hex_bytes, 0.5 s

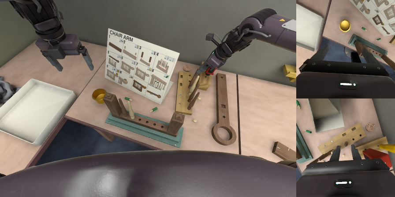R 279 482 471, -29 93 21, 58 0 81, 35. L -281 350 352, 0 100 0, 100 0 4, 110. Base. Camera 684, 0 86 51, 100 0 0

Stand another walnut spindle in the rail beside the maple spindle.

7E481981C8017FE815AEB7FB7FD7FE800800800000800800800
